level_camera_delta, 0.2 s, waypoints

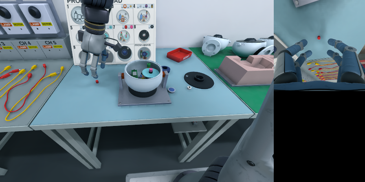R -173 240 386, -27 96 3, -14 0 -99, 55, tips 18 -40 146, 18 31 147, -18 31 147, -18 -31 147. Base. Head -4 43. Camera 1071, 0 68 73, 100 0 0

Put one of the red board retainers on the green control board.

R481512504501502504488t500510500i500496500m500497500r500503500 B500500500 E499500
